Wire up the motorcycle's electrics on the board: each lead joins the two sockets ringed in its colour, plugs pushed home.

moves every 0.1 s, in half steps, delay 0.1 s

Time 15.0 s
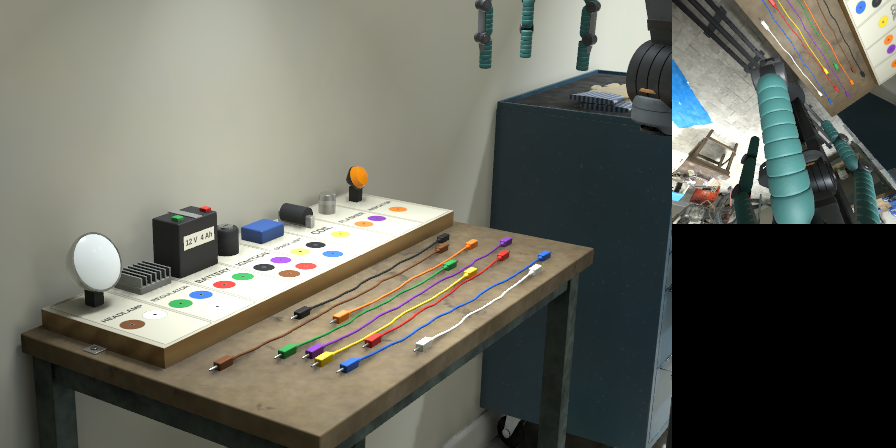C517 R564552606500600500418500557128e611492637

hold
R500494500
R500480500e500482500
R500464500e500464500
R500454500e500456500
R500452500e499458499
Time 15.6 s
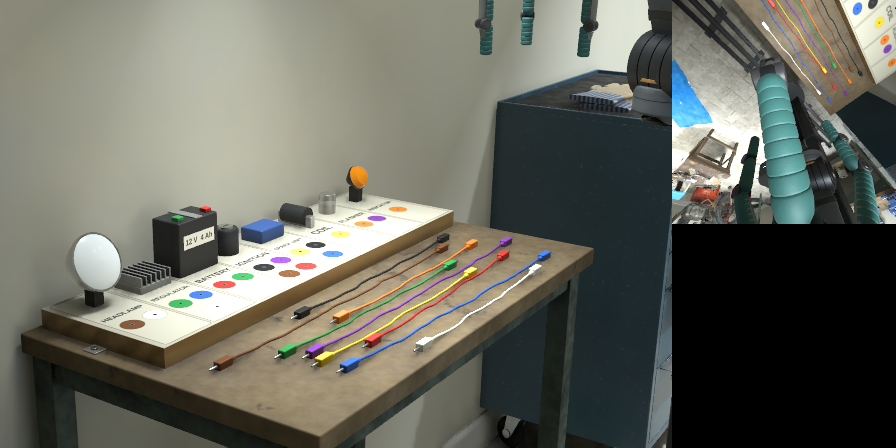C517 R564546606500600500418500557128e611488637

R500454500e499458499
R500466500e501458501
R500484500e501470501
hold
R500500500
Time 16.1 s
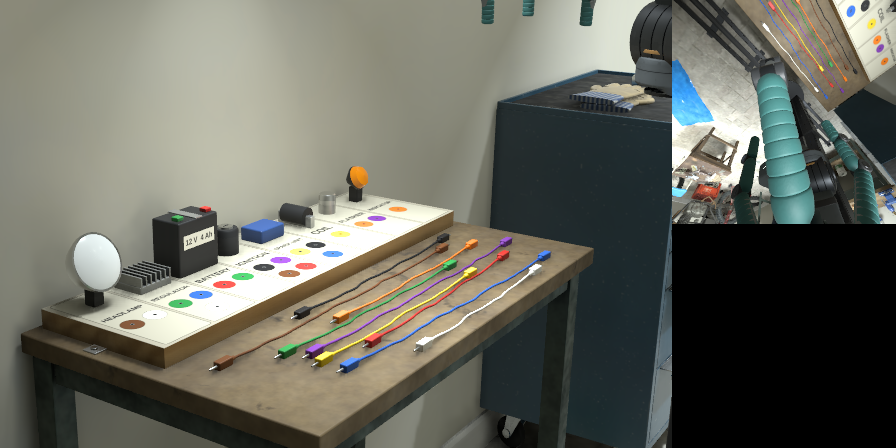C517 R564537605500600500418500557128e611477637

hold
hold
hold
B501500497
B504500491
B507500484
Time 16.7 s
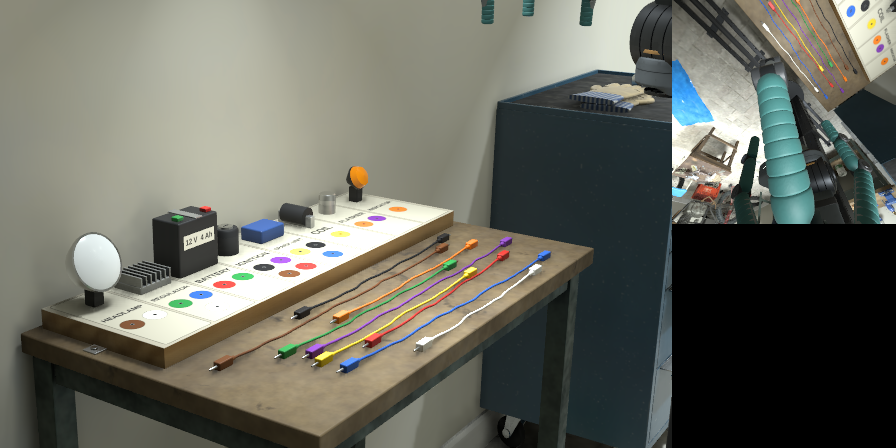C517 R564537606500600500418500557128e611477637

B510500477
B513500470
B517501462
B520502456
B523502450
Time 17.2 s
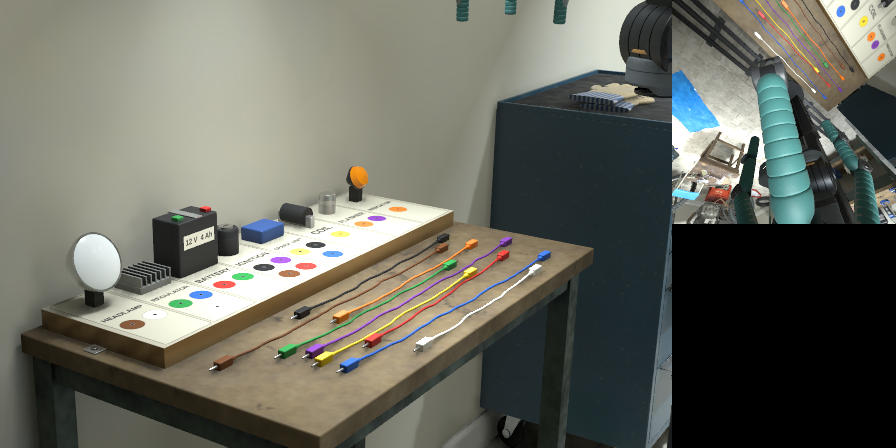C517 R556537612499600500424500564128e606477638

B526503443
B529505438
B532507434
B535510429
B537512426
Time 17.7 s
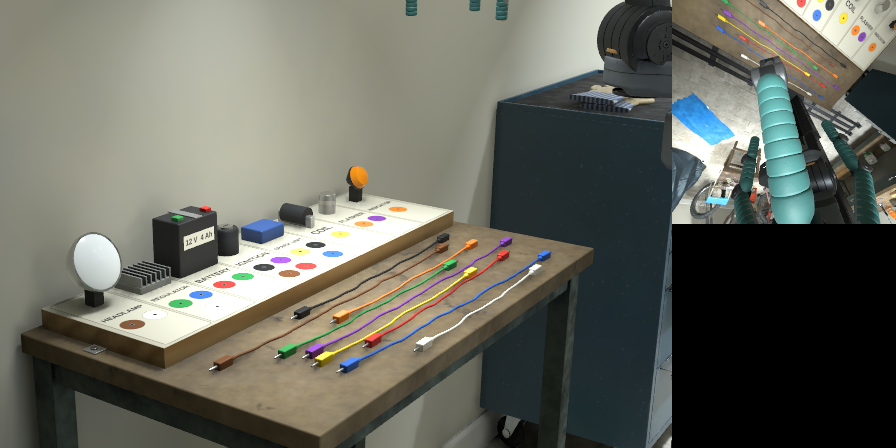C517 R541537625499600500439500579128e596477640

B539514423
B540518419
B540522417
B539524417
B539526416
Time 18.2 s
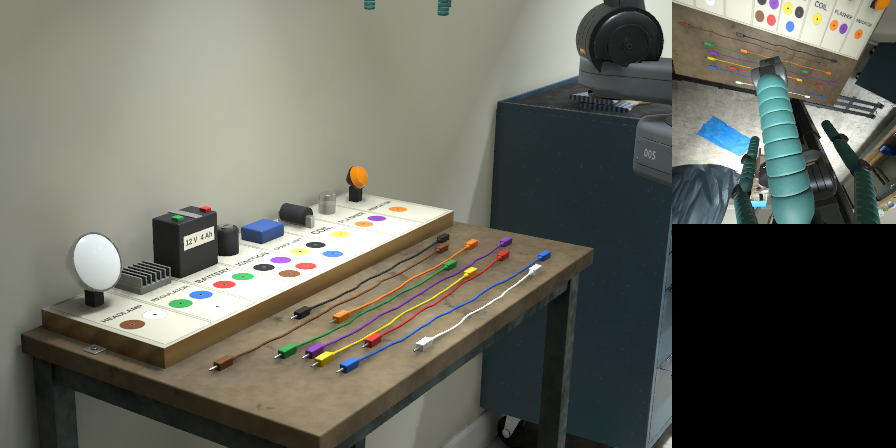C517 R528538641500600500465500594128e586477640

B537529415
B534532415
B532533417
B529533419
B525534422
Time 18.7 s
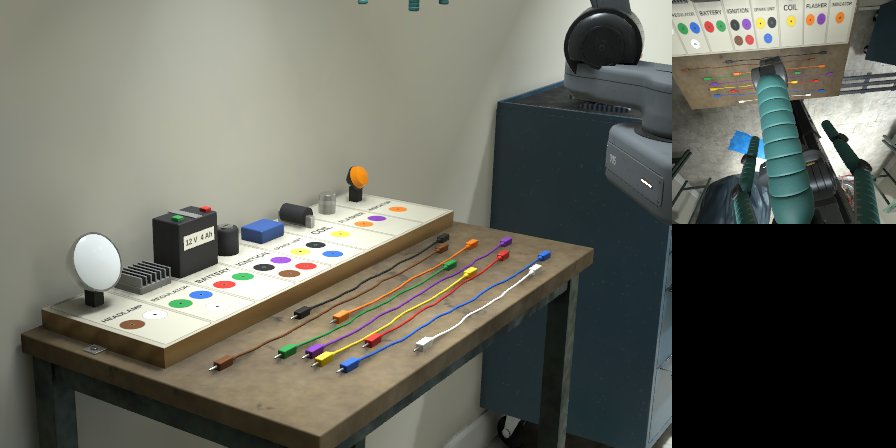C517 R526537656499600500496500600128e580477637

B522533425
B519532429
B515530433
B512528438
B510526442
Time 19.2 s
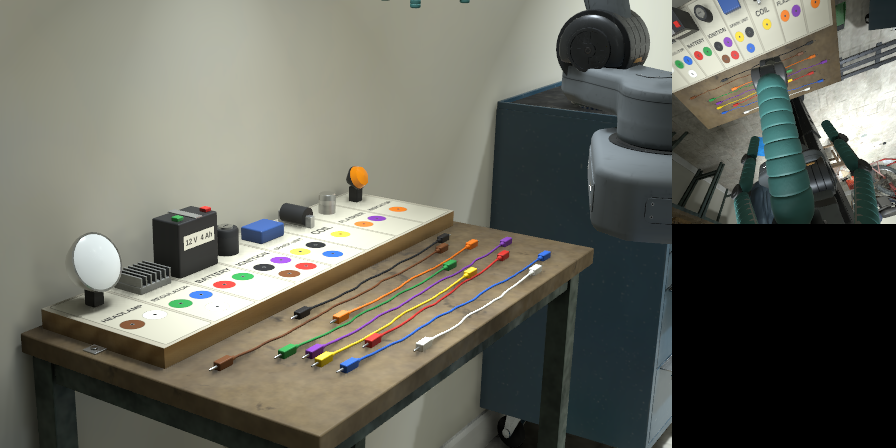C517 R533537666499600500524500597128e580477633

B508523449
B505520455
B503516462
B503513468
B503511474
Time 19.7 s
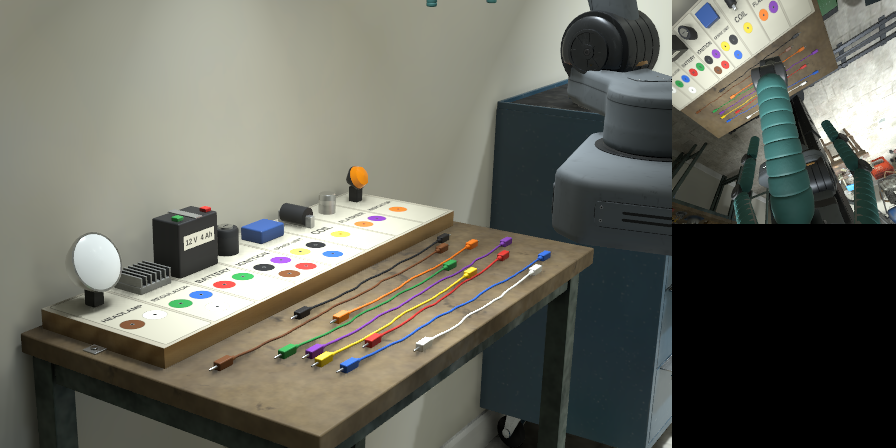C517 R543537671499600500541500591128e583477630

B501508482
B500505490
hold
hold
hold
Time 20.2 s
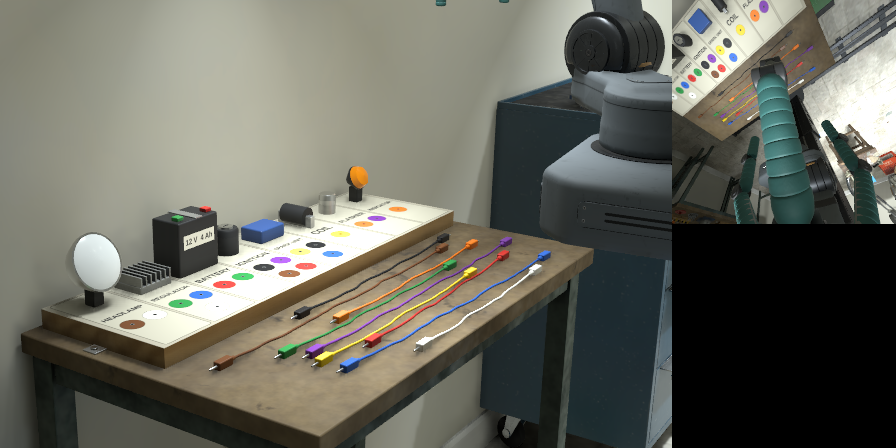C517 R547537672500600500547500589128e584477628

hold
hold
R498526504500500500460
R495556512501498499460
R492582518505490490460
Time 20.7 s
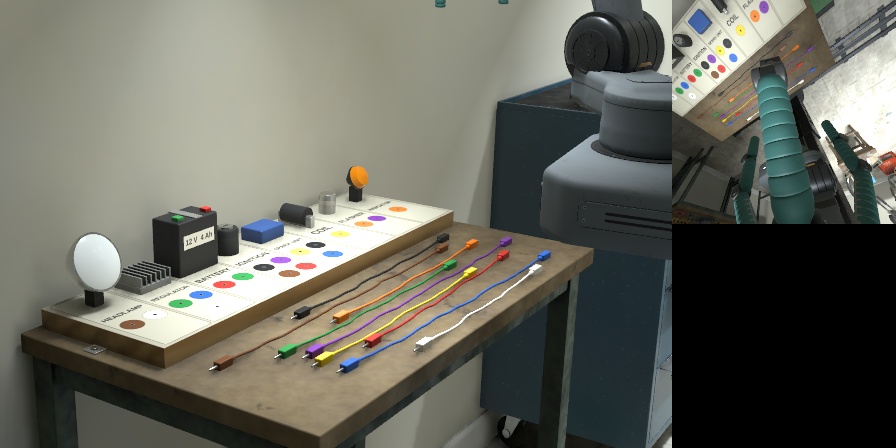C517 R547539672500600500546500589127e584477629

R490596519509480484460
R488602519513472478460
R489600521517466474460
R490598522519464473460
R490596522520464471460
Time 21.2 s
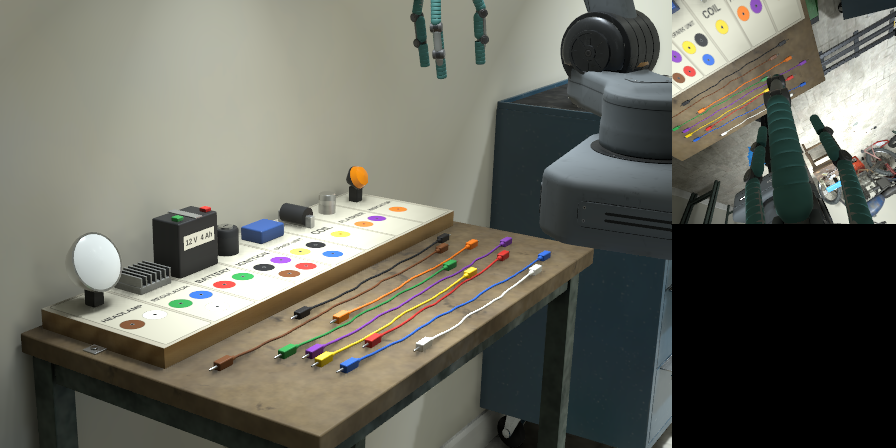C517 R544564678515598510527486595086e575479632

R490596522517464471460
R490596522517464471460
R490598522519466473464
R490596522519466473500
R493596522517464471500
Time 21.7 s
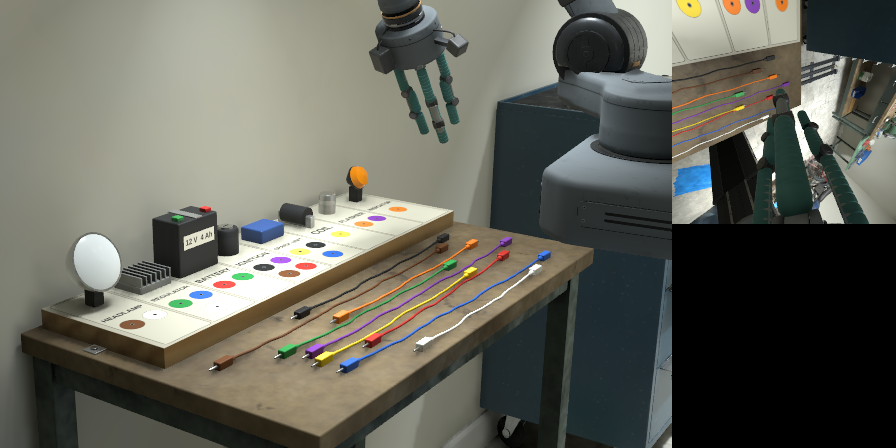C517 R542591684534588533490468594041e555488636

R494596524517464471500e414584509
R496598525519464473500e423600504
R497596527516466475500
R500592527511474482500
R503584527508484491500
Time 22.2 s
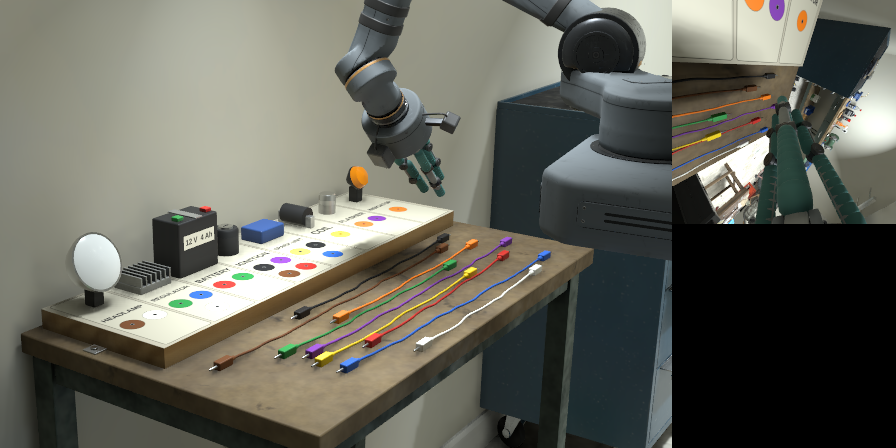C517 R541617690542571557453463580023e532511638

R506566524
R509546519
R505524512
hold
hold
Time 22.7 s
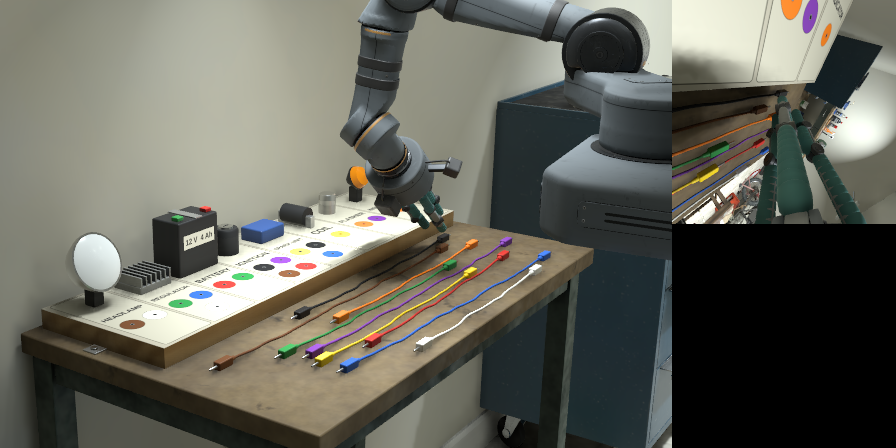C517 R543633695541567562446462575023e527527642

hold
R506508513
R513516526
R518522535
R518526532499500499500
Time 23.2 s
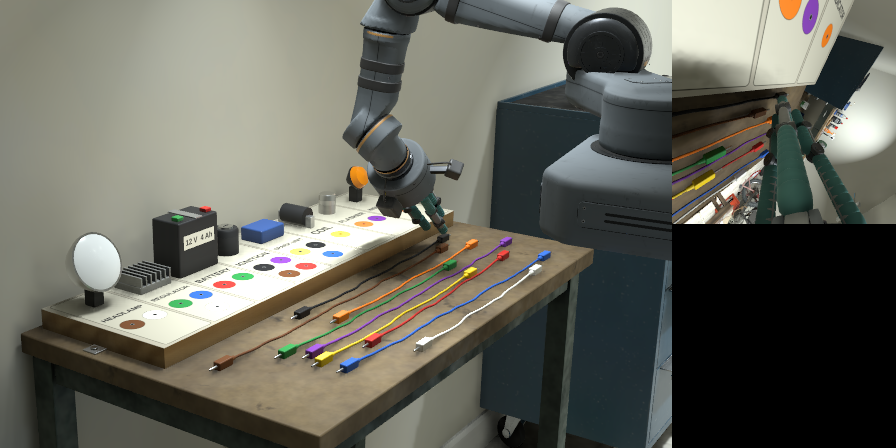C517 R544634698541567562446462575023e529529645

R513526523
R509524513
R504516507
R501510504501500501477
R501504501
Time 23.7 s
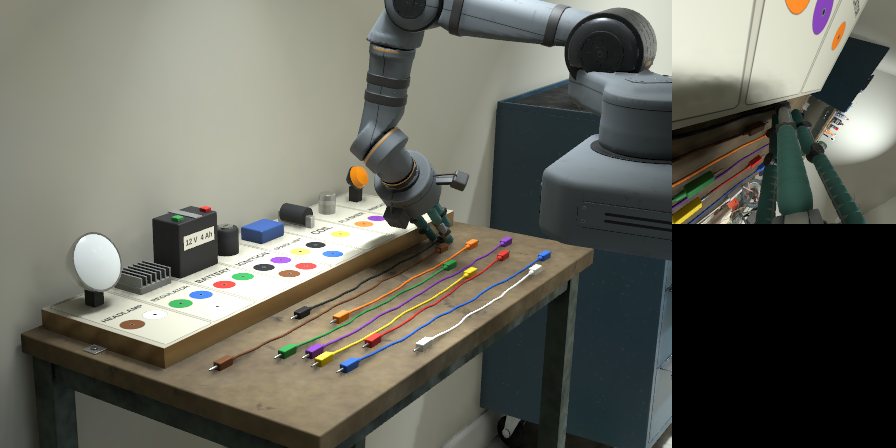C517 R547641704541567562446463576023e530535650

R501502501
hold
hold
hold
hold
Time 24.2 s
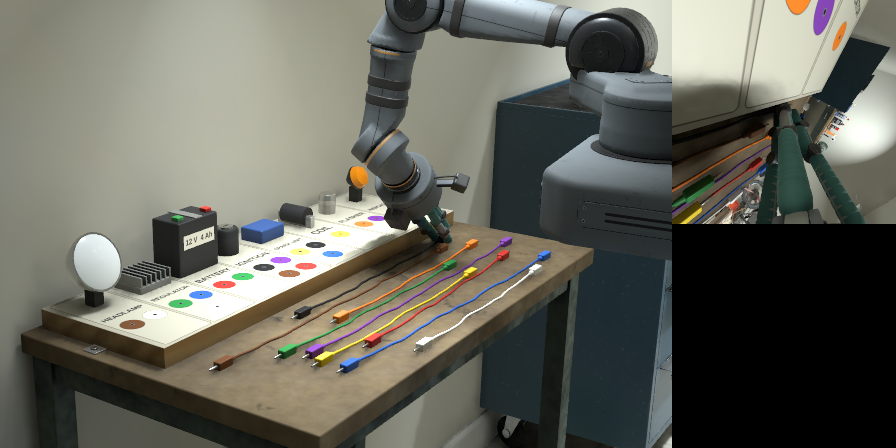C517 R547641704541567562446462576015e531535650

hold
hold
hold
R499476499499500501500
R496450493496500504500
R488430481485504513500
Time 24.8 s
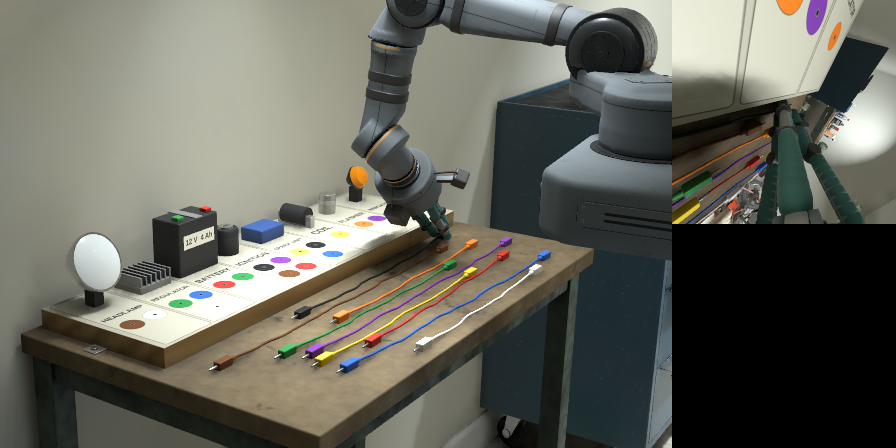C517 R547638704540568562446463576014e531534650

R481422469472508522500
R473426460463512530500
R467434454460512536500
R463446450458512537500
R462456445458510537500
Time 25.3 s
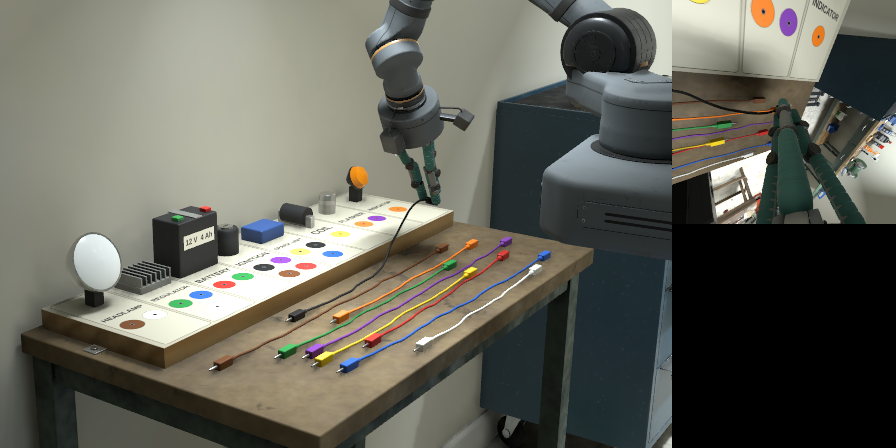C517 R540619694523590537461474588014e545504649

R459466445458510537500
R459472445458512540500
R456480448457512541500
R453484448457510541500
R446488452455510543500
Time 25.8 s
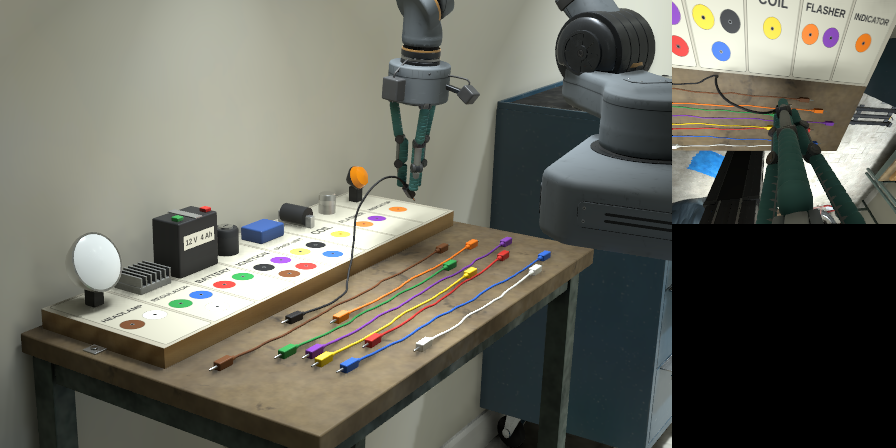C517 R530611680492600501476497597014e560492650

R439494458455510543500
R432498475456512544500
R425502491458512543500
R413506511462510539500
R399512525471508531500
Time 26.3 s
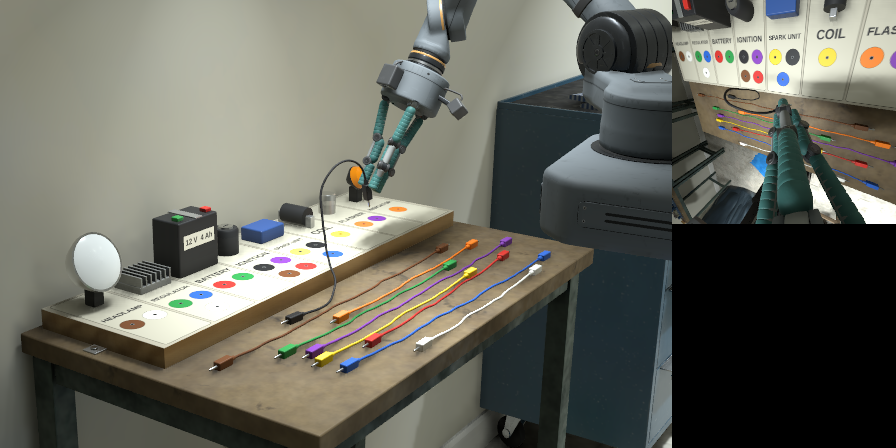C517 R513610672456584467480527594014e566502663

R405524529482506519500
R422536524
R454540514
R481538506
R497526503
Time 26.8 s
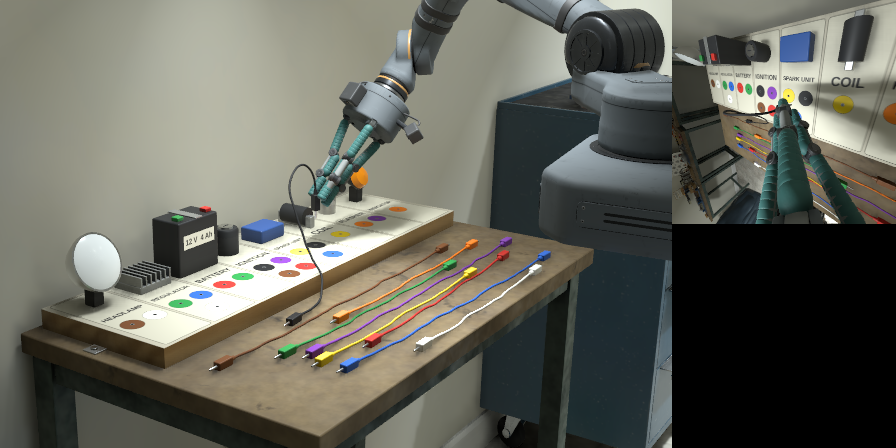C517 R494617678447574459479535591014e557521672

hold
hold
hold
R500510503
R502520506500500503500
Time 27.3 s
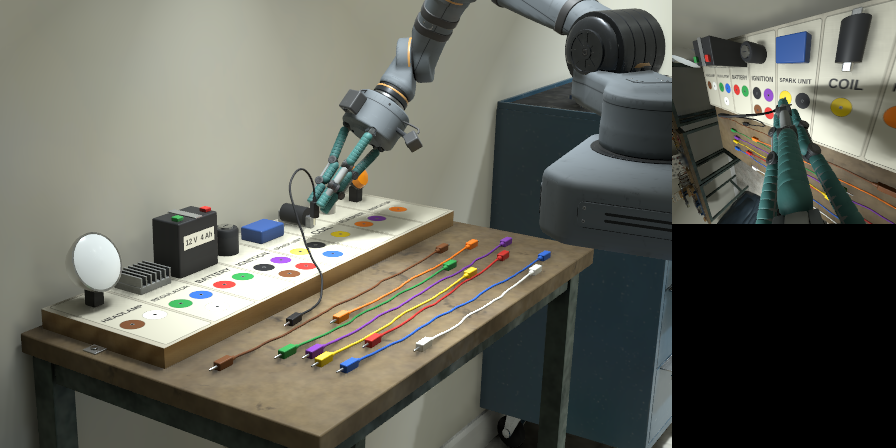C517 R494620678446574460480535592014e556523673

R502524506
R501524504
R500526500
R499528499
R500522500
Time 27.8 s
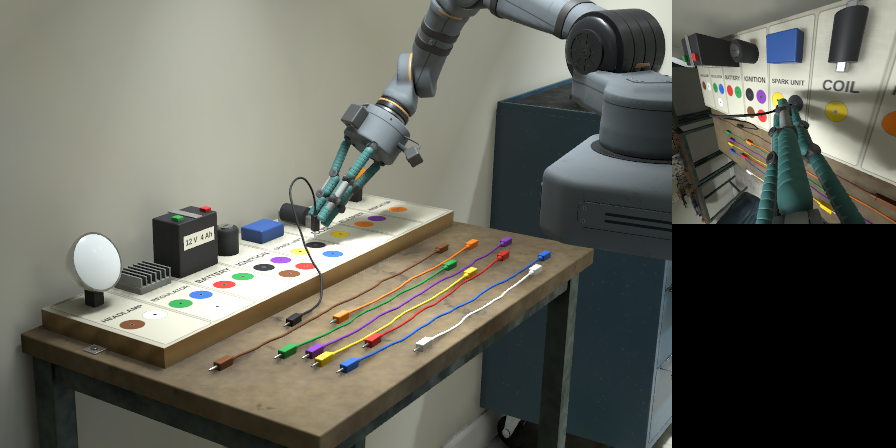C517 R494627679445573460479535591014e556529675

R501514501
R501512501
R500514500
R499510499
hold
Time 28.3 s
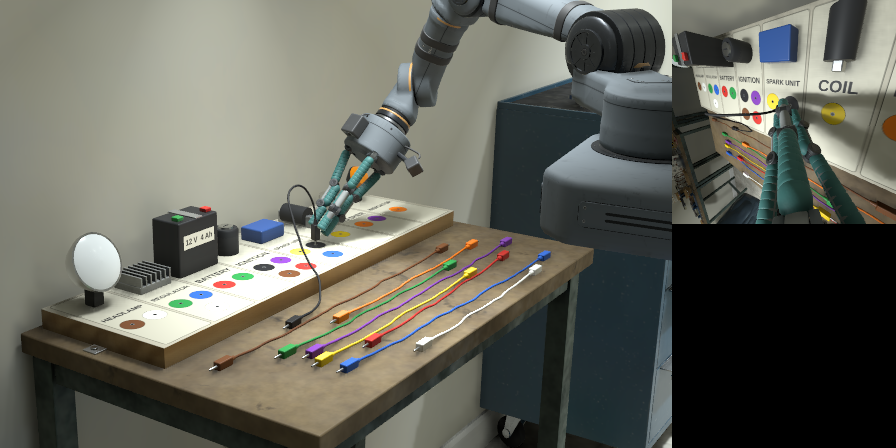C517 R495630679445573460479535592014e556532676

hold
hold
R500504500
R501508501
hold
R501508501
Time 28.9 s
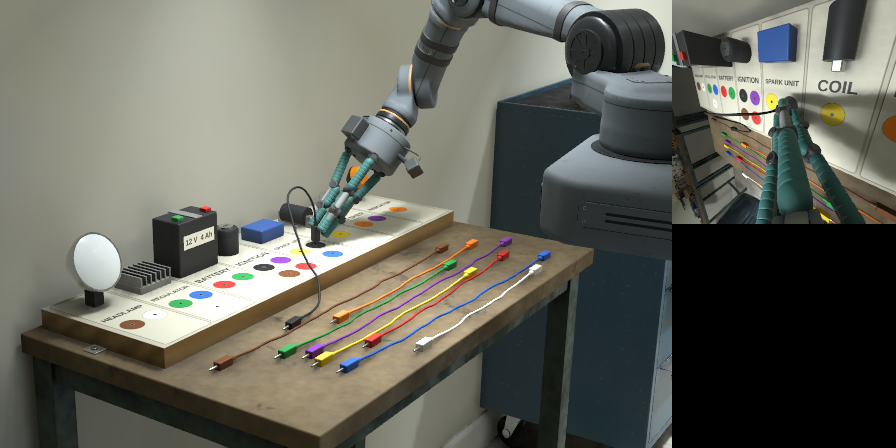C517 R495631679445573460479535591014e556533676

R501504501
R501500501501500499510
R501500501501500499505
hold
hold
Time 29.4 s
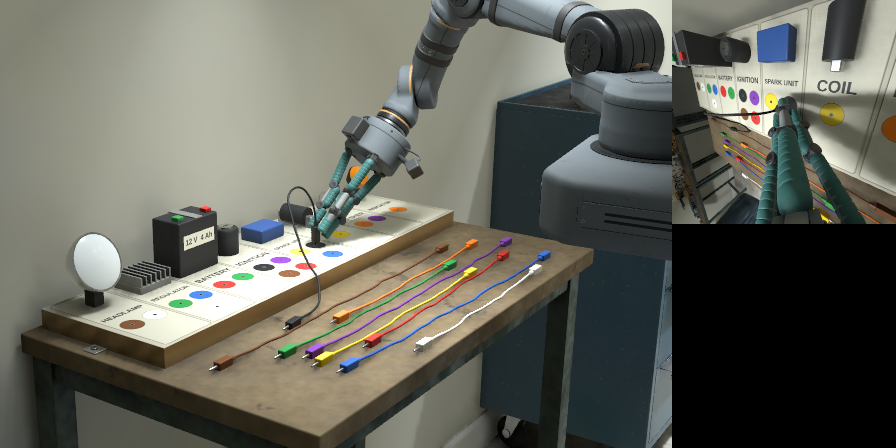C517 R495631679445573460479534592019e556533676

hold
R499500499
R499498499
R497490497
R496484496e503490495
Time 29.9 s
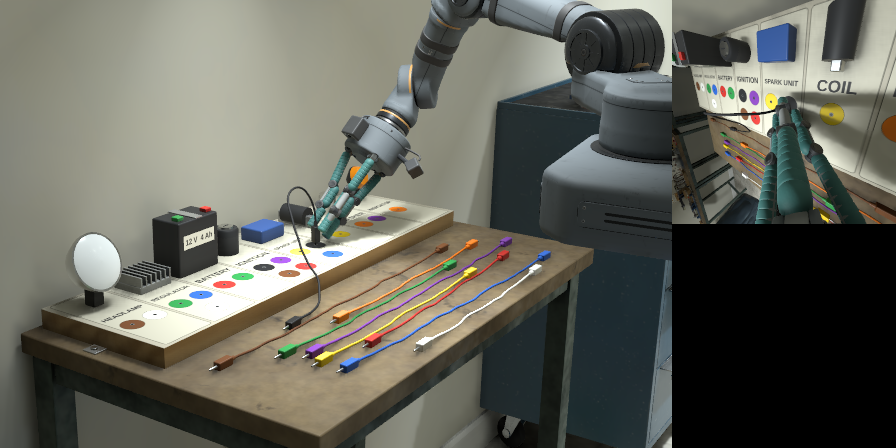C517 R495631679445573460479534592019e556532676

R493484495e505494493
R493488495500500500480e502494493
R496494496e497494497
R497500497
hold
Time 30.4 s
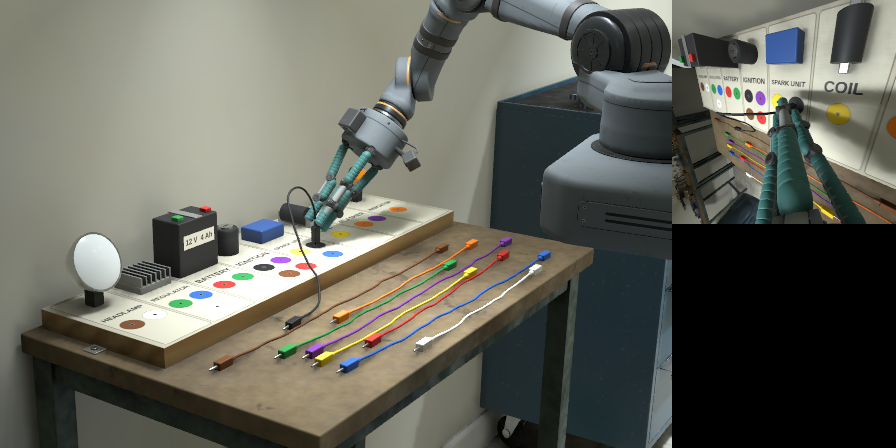C517 R493627678445574460480534592015e556530674

hold
hold
R500504500
R500510500
R500518500
